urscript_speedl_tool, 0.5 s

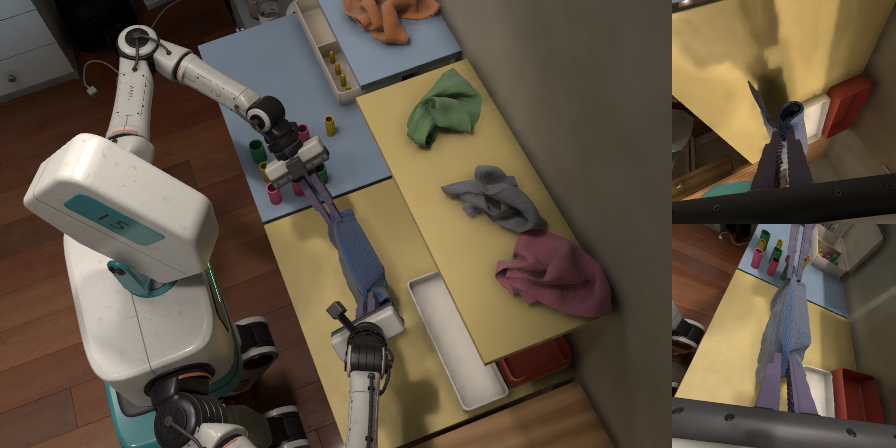R -50 1358 543, 0 71 70, 88 -33 33, 9. L -123 1358 736, 46 68 -56, 89 -33 33, 9. Base. Camera 1515, -8 88 47, 100 9 0

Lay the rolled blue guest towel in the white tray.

speedl(in_tool([-0.064, 0.040, -0.064, -0.17, 0.02, -0.14]), a=5) # right
rq_move(245) # right
speedl(in_tool([-0.068, 0.039, 0.058, -0.16, -0.05, 0.15]), a=5) # left
rq_move(244) # left
set_base([0.000, 0.000, 0.000])
